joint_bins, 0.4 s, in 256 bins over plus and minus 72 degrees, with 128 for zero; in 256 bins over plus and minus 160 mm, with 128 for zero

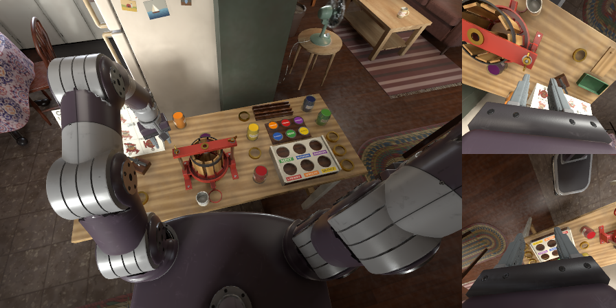R joints 59 1 28 118 1 33 -60, 208 -436 379, 0 1 -100, 0 100 1, 60. L joints 11 26 33 88 1 34 16, 452 260 297, 0 0 -100, -46 89 0, 38. Torso joints 908. Base. Camera 6 -3 967, 50 0 -86, -1 -100 0

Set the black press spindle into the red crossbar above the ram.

129 128 128 128 128 128 127 163 149 153 122 105 128 132 142 103 128 128 128 128
